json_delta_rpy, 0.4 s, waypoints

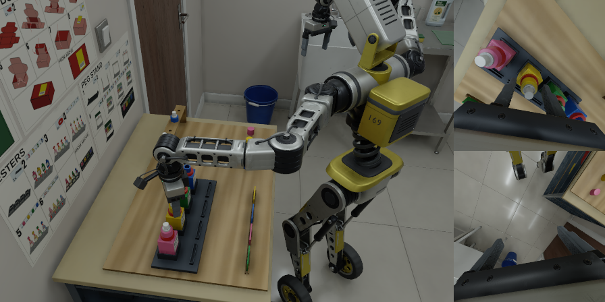R 389 -109 295, 0 0 -100, 0 100 0, 110. L 96 709 126, 0 0 -100, 97 -26 0, 52. Base. Camera -541 986 899, 62 -45 -64, -57 -82 2

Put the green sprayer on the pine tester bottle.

{"right": {"position": {"x": 0.3, "y": 0.0, "z": -0.4}}, "left": {"position": {"x": 30.4, "y": -13.3, "z": 64.4}, "rotation": {"roll": 0.1, "pitch": -0.1, "yaw": 18.9}}, "base": {"forward": -0.5, "left": 0.0, "turn_left": 0.0}}
